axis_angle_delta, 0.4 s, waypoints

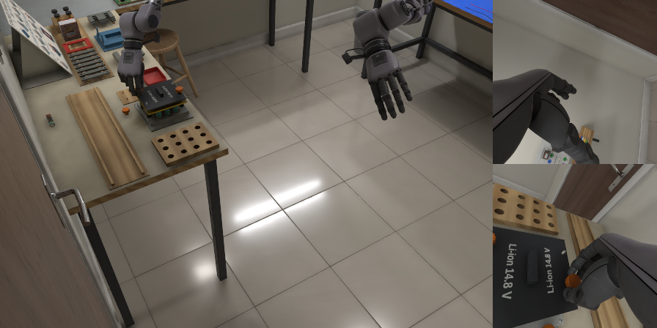R 306 -494 898, -1 0 -100, 97 23 -1, 19, tips 15 30 124, 22 64 126, 5 65 126, -11 41 59, -27 39 54. L 481 333 1119, 34 53 -78, -92 2 -39, 96, tips 15 12 123, 26 -105 124, 5 -106 125, -16 -106 122, -40 -102 103. Base. Camera 1427 305 1778, -68 -25 -69, -32 95 -2

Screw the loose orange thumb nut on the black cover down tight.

right position: 0.0 0.1 0.0; rotation: -0.01 -0.02 -1.00 32.9; gripper: 0.4; thumb: 0.1 0.9 -0.3; index: 0.0 -0.6 -0.2; middle: 0.0 -0.8 -0.3; ring: 0.0 0.1 -0.2; little: 0.0 0.1 -0.2
left position: 0.0 0.0 -0.1
base: 0.0 0.0 0.0
